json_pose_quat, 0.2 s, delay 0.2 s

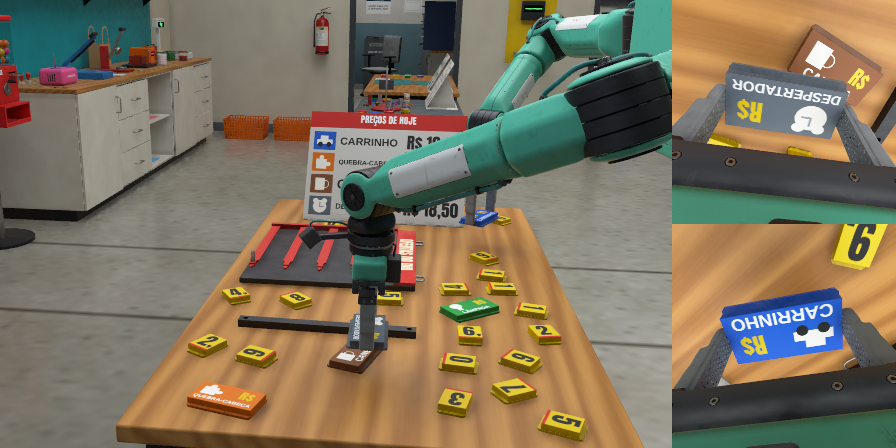R 367 -386 941, 0 0 -100, 57 82 0, 99. L 648 268 941, 0 0 -100, -7 -100 0, 99. Base. Camera 691 1306 1403, 1 -96 -28, -100 -1 1
{"right": {"position": [0.367, -0.386, 0.941], "rotation": [0.002, 0.296, 0.955, 0.000], "gripper": 0.099}, "left": {"position": [0.648, 0.268, 0.941], "rotation": [0.002, 0.999, -0.036, 0.002], "gripper": 0.099}, "base": [0.000, 0.000, 0.000]}

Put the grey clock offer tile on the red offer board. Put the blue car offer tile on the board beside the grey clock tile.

{"right": {"position": [0.380, -0.352, 0.943], "rotation": [0.001, 0.023, 1.000, 0.000], "gripper": 0.089}, "left": {"position": [0.616, 0.200, 0.941], "rotation": [0.000, 1.000, -0.018, 0.002], "gripper": 0.089}}
